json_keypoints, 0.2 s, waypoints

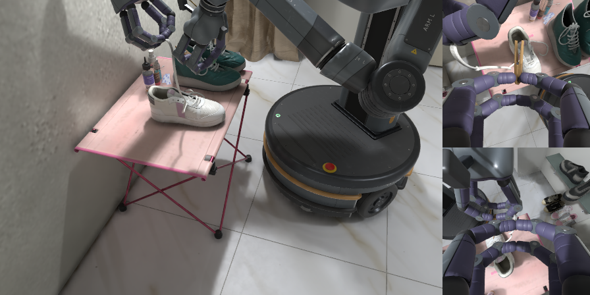R 659 -59 746, -26 57 -78, 91 42 0, 0, tips 22 -7 157, 22 7 158, -22 7 158, -22 -7 158. L 581 -22 685, 15 -31 -94, -90 -43 0, 4, tips 22 13 157, 22 -10 155, -22 -6 154, -22 7 154. Camera 893 790 1196, -31 -66 -69, -90 44 -2
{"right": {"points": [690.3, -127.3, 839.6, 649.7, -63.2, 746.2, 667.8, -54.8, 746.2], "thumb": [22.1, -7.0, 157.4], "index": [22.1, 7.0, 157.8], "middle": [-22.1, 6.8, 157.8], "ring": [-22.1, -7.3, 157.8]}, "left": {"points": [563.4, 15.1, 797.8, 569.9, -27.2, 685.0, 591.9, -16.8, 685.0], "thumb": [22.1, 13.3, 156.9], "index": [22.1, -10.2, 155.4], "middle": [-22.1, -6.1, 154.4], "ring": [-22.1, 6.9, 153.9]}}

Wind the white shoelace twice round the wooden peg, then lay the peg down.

{"right": {"points": [672.4, -131.9, 847.4, 631.7, -67.8, 754.0, 649.8, -59.3, 754.0], "thumb": [22.1, -1.9, 154.1], "index": [22.1, -1.6, 153.4], "middle": [-22.1, -1.8, 153.5], "ring": [-22.1, 1.4, 153.3]}, "left": {"points": [563.4, 15.1, 797.8, 571.8, -26.2, 685.0, 589.9, -17.7, 685.1], "thumb": [22.1, -0.6, 148.9], "index": [22.1, 14.5, 134.9], "middle": [-22.1, 13.6, 141.4], "ring": [-22.1, -12.2, 140.5]}}
